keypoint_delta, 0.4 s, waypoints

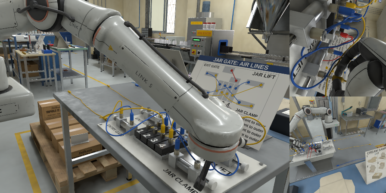R 259 297 593, 79 43 43, -46 -5 89, 0, tips 24 51 155, 28 78 157, 9 64 89, -15 62 80, -31 60 72. Base. Camera 390, 1 29 96, 100 -2 0

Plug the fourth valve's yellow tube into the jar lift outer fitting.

R499502500500501499500501499t501512495i500489494m500500500r500500499l501500500 B500500500
